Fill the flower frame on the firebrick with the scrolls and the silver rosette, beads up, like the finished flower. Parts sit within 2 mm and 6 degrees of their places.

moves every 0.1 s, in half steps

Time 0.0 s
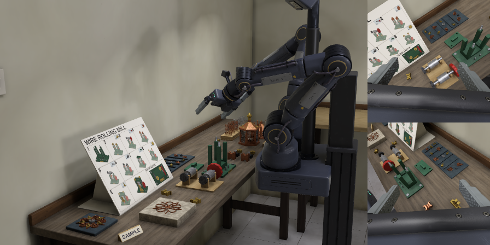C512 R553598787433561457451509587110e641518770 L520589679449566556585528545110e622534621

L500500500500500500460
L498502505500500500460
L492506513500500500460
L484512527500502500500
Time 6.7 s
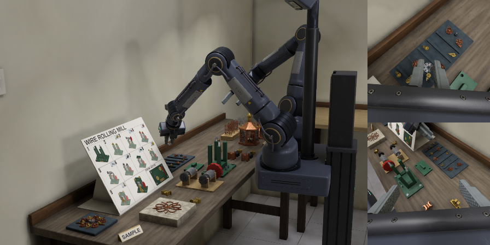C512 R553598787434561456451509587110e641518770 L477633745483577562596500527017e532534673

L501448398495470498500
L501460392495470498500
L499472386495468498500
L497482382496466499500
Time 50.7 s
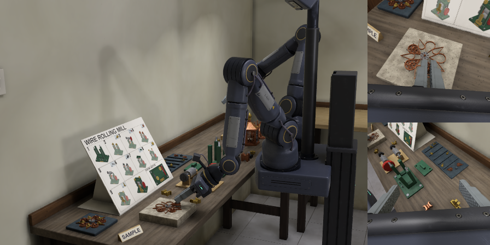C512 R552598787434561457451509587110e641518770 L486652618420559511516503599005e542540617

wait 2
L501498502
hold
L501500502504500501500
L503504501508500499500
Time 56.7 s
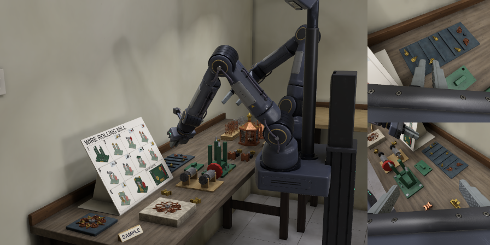C512 R552598787433561457451509587110e641518770 L483634734466568566589500546012e531534652

L525534608498522501500
L528534605497520499500
L533534603497520499500
L540532598498518501500
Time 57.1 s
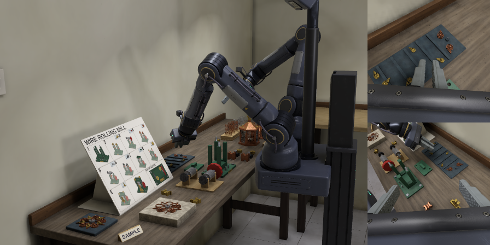C512 R552598787433561457451509587110e641518770 L488641754475569568594500534012e523541667

L543528587498516501500
L543522570500514500500
L539520550500510500500e499516547
L528516531e508508542
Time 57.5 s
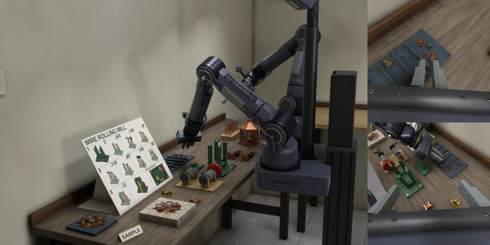C512 R553598787433561457451509587110e641518770 L497647770483570570597500524012e522545681

L517512518500502500500e510504535
L506508506e507502521
Le503502508
hold
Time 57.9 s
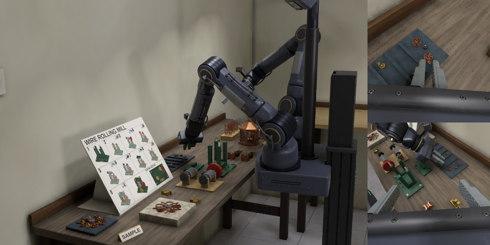C512 R553598788433561457451509587110e641518770 L498649772483570570597500524012e524546686

hold
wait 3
L503500497
hold
hold
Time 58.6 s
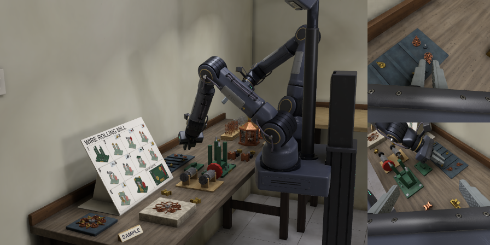C512 R553598787433561457451509587110e641518770 L498649772483570570597500524012e524546686

hold
L496516514
L494532532
L494540538
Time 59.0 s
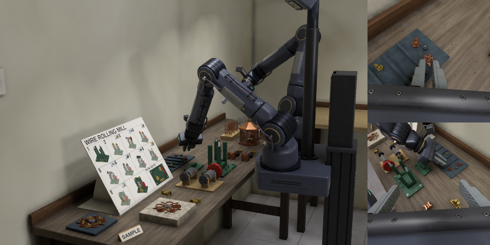C512 R553598787433561457451509587110e641518770 L498651774483570570597500524012e523549689

L493536536
L493530530
L495524523
L498514513
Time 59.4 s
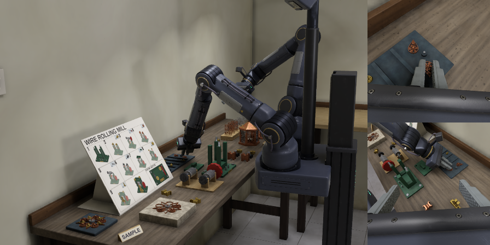C512 R553598788433561457451509587110e641518770 L496659782483570570597500524012e522555696

L499508509
hold
hold
hold
hold
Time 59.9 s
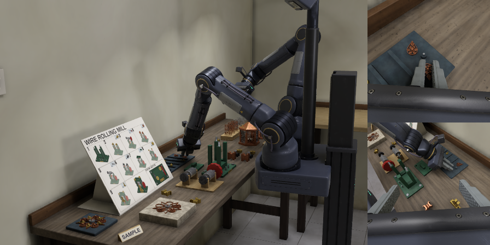C512 R553598788433561457451509587110e641518770 L496660783483570570597500524012e522557698

L501498497500500500497
hold
hold
L502498499501500502497
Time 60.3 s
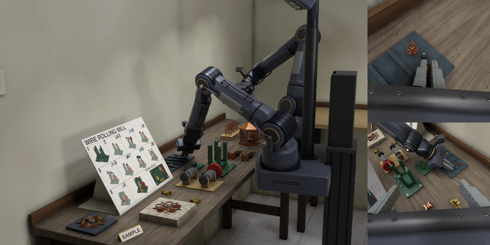C512 R553598788433561457451509587110e641518770 L496660783483570570597500524005e522557697

hold
hold
hold
hold
L501486496500500500506
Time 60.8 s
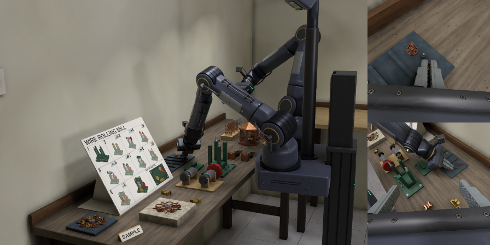C512 R553598788433561457451509587110e641518770 L496660783482570570597500524005e523556699

L499474490
L495464474
L494460453502498499500
L490456429502494499500e499460435
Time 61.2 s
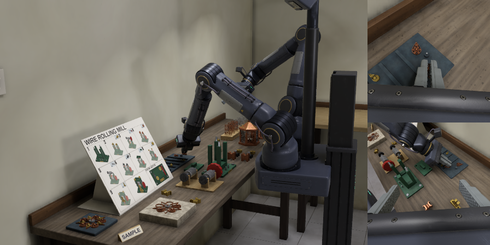C512 R553598788434561456451509587110e641518770 L495654778482569570597500525005e522552691

L489458413500492500500e502456425
L484462400500492500500e503458418
L484466393500490500500
L482470386499490498500
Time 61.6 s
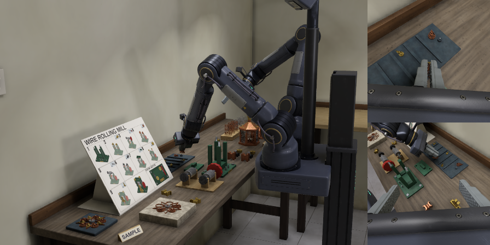C512 R552598787434561456451509587110e641518770 L492646758477569569595500531005e524542676

L482472388500490500500
L480474386502490499500
L482476386502488499500
L481480384500488500500
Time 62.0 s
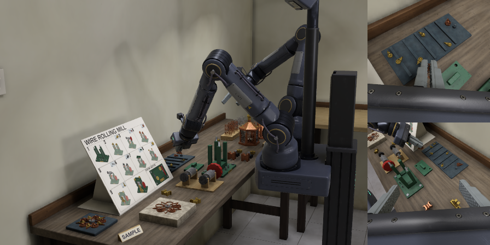C512 R553598787434561456451509587110e641518770 L488640735473569567592500538005e527537655

L483484385500488500500e530488409
L483486385500488500500
L483488383500488500500
L482490388500490500500
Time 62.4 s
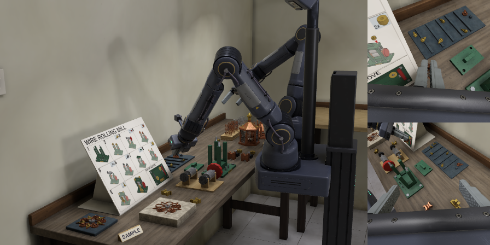C512 R552598787434561457451509587110e641518770 L484637711466569565589500546005e535534640

L482494388500488500500
L481496384500488500500
L482500381500488500500
L480502382500488500500
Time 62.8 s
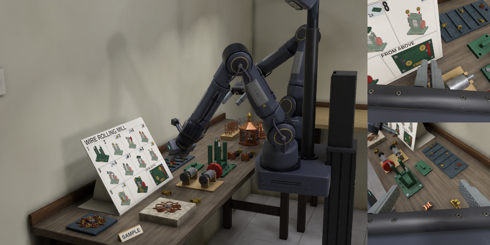C512 R552598787434561457451509587110e641518770 L480637687461569562585499553005e542531634

L482504386500488500500
L482508386500488500500
L480510382500488500500
L481512384500488500500
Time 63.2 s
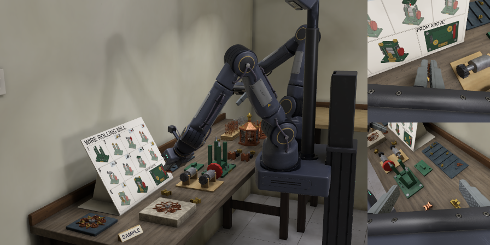C512 R552598787434561457451509587110e641518770 L476638663456568559580499560005e543532629

L481516384500488500500
L482520388501490502500
L482522386501490502500
L485526395500490500500
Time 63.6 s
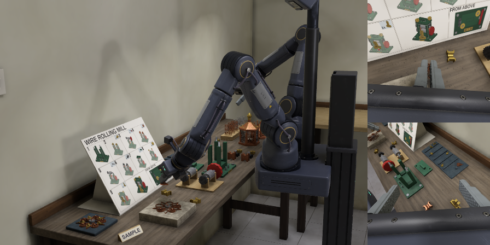C512 R552598787434561457451509587110e641518770 L472642639452568555575499566005e540537623

L487530407500492500500
L490534427500494500500
L491534444500494500500
L496528470
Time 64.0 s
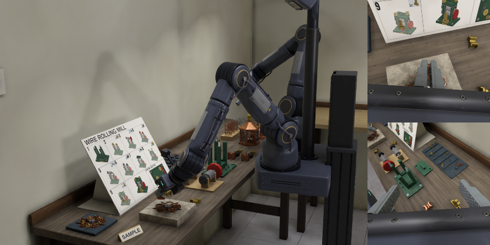C512 R552598787434561457451509587110e641518770 L470649623450568553572498570005e535545618

L500520487
L501512496
hold
L503498501
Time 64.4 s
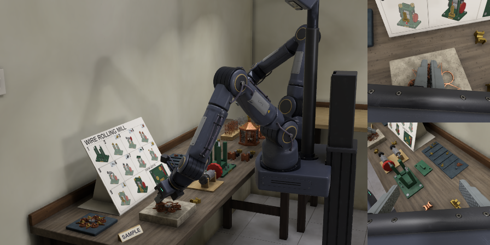C512 R552598787434561457451509587110e641518770 L469653621449568553571499570005e534547616

hold
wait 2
L501498502
L501498504
hold
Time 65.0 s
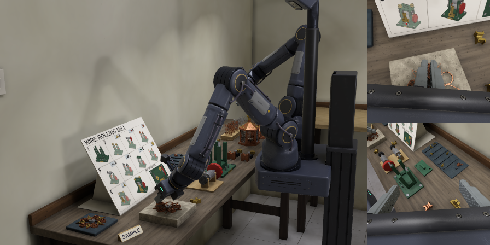C512 R552598787434561457451509587110e641518770 L469653622449568553571499570005e534547616

hold
hold
hold
L503502501499500503500
L503506501
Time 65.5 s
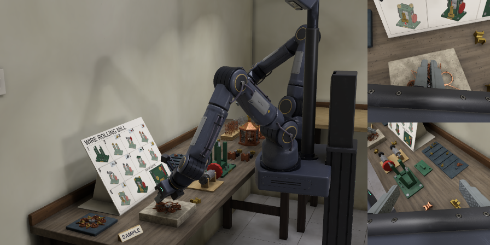C512 R552598787434561457451509587110e641518770 L469653622449568553571499570005e534547616

L502508499
L500508500
L502506499
L503498501
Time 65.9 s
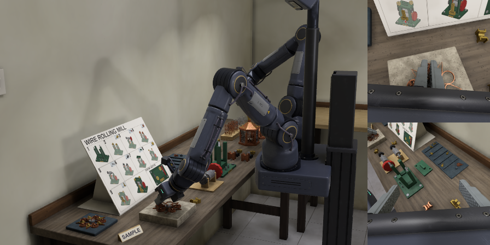C512 R552598787434561457451509587110e641518770 L469655622449568552571500570005e533548616

hold
hold
hold
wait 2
L502494499
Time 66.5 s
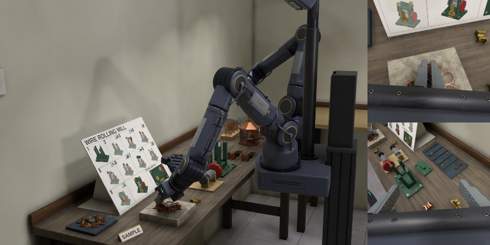C512 R552598787434561457451509587110e641518770 L469654622449568552571500570005e533548616

L502490499
hold
hold
hold
L503498501501502502500
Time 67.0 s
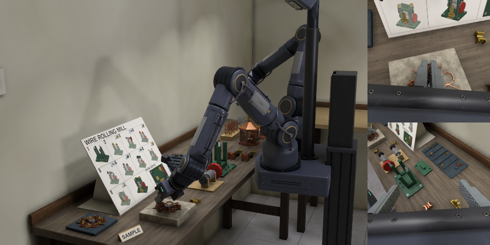C512 R552598787434561457451509587110e641518770 L469653622449568552571500570005e534547616

L503498501499502504500
L503502501
L502504499
L502506499
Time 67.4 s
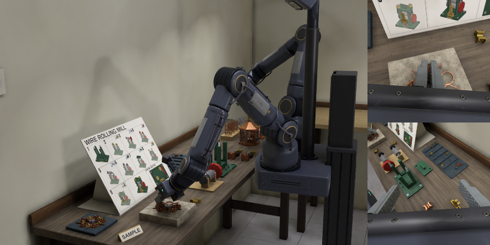C512 R552598787434561457451509587110e641518770 L469654622448567553572501570005e534548616

L502506499501500502500
L502504499
L503502501
hold
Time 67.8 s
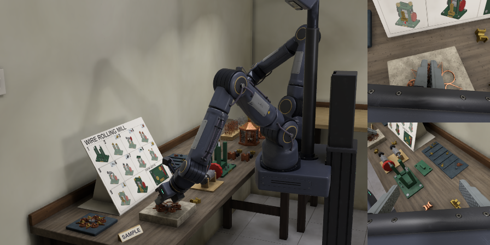C512 R552598787434561457451509587110e641518770 L469655622447566553572501570005e533549615

hold
L503500501500500500510
L503500501500500500507
hold
hold
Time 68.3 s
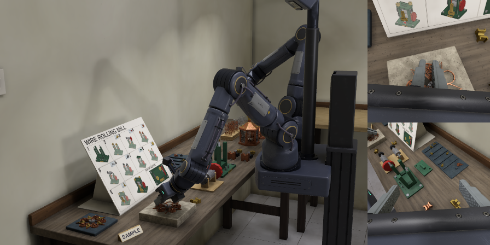C512 R552598787434561457451509587110e641518770 L469655622447566553572501570012e533549615

hold
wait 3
L503486501
L506474504
L507464521500502500500
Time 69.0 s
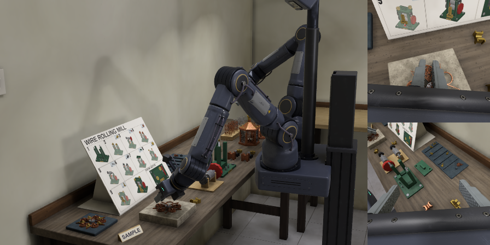C512 R552598787434561457451509587110e641518770 L470652623447567553572501570012e534547616

L511464543500504500500
L512462570498508501500
L514466588499510498500
L515468603499512498500
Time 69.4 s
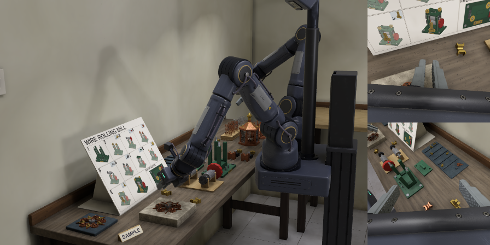C512 R552598787434561457451509587110e641518770 L472645637451567555576501565012e538540621

L514474607499512498500
L515474611500514500500
L515476611500514500500
L515478609500514500500
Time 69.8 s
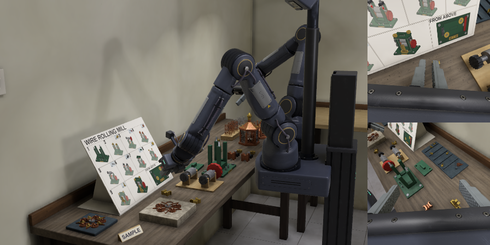C512 R552598787434561457451509587110e641518770 L474640660457568560582501558012e541534627

L513478612499514498500
L514480607499514498500
L515480609500514500500
L515480611500514500500
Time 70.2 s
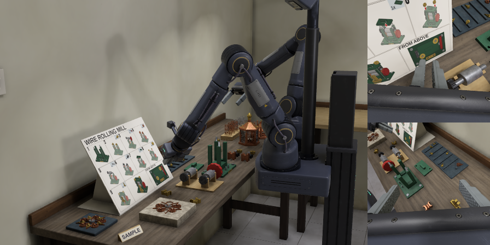C512 R552598787434561457451509587110e641518770 L477636683463568563587501550012e541532633

L515482609500514500500
L515484609500516500500
L515486609499516498500
L513488612497514499500
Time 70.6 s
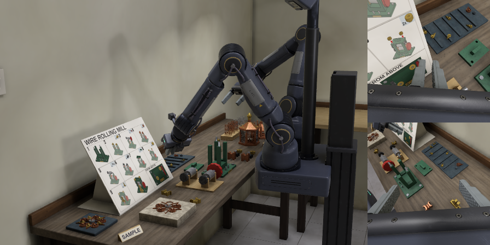C512 R552598787434561457451509587110e641518770 L479634703470569566591501541012e538531640

L513492612500514500500
L515498611500514500500
L514502607500514500500
L515506611500514500500
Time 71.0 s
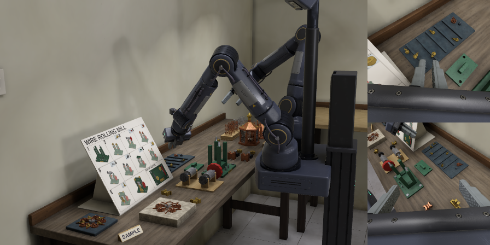C512 R552598787433561457451509587110e641518770 L481634729478570568595500530012e532533651

L515512609500514500500
L515518609500514500500
L514522607500514500500
L513524605500512500500
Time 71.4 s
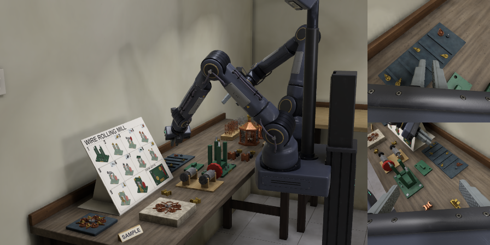C512 R552598787433561457451509587110e641518770 L484638752485570570598500521012e526539666

L513526604498512501500
L513530599498512501500
L511530587500510500500
L507528568500506500500
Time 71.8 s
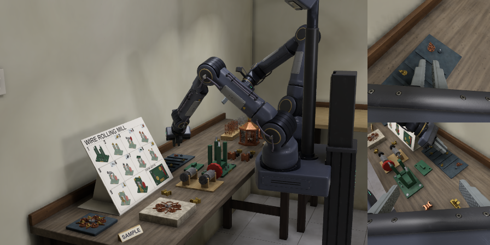C512 R553598788433561457451509587110e641518770 L486644772491571570599500513012e523546684

L506524555500504500500
L505518539
L503514520
L501506508
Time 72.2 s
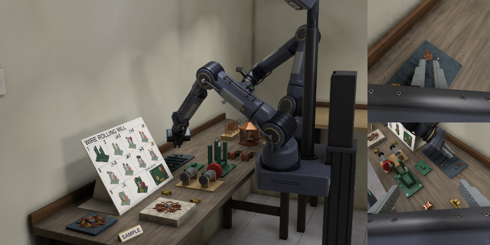C512 R553598788433561457451509587110e641518770 L487648779492571570599500512012e523551692

hold
L501498497
hold
L500502500502502499500
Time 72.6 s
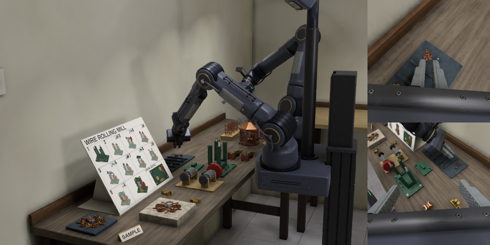C512 R553598787433561457451509587110e641518770 L486648779492571570599500512012e522551692

L498516513
L497532528503500501500
L498540537503500501500
L495538534
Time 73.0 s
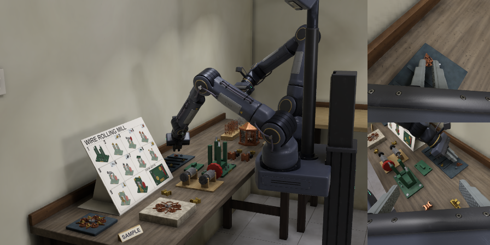C512 R553598788433561457451509587110e641518770 L486654784492570571599500511012e520558695

L497530528502500499500
L500522523
L501514515
L501508508
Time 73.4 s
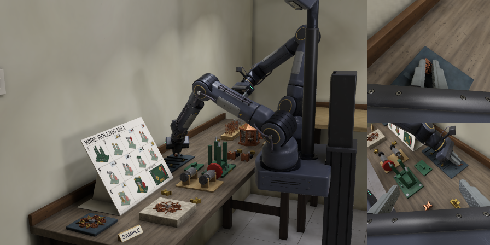C512 R553598788433561457451509587110e641518770 L485660790492569572599500511012e519564700

hold
L500500500
hold
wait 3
L501498496
